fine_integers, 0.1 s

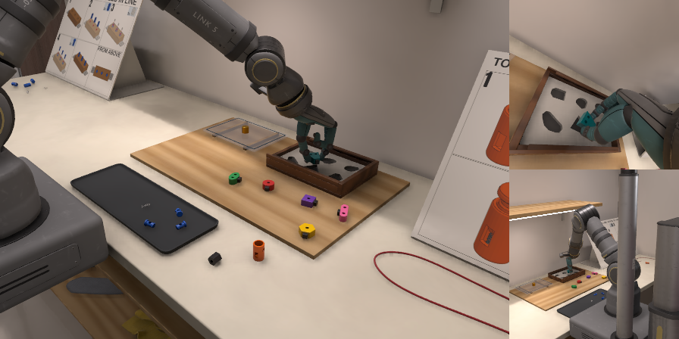R 561 -182 808, 0 0 -100, 87 -50 0, 6, tips 13 25 104, 13 52 105, 6 37 54. Base. Camera -45 -607 1165, 64 61 -47, 70 -72 1
56063,-18183,80830,27211,15681,0,645,1312,2548,10422,1287,5211,10516,576,3696,5440,0,0,0

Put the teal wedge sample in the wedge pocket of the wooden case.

56027,-18247,79503,27291,15625,-68,0,1387,3199,10247,1452,4543,10331,573,3700,5460,10,-1,-5
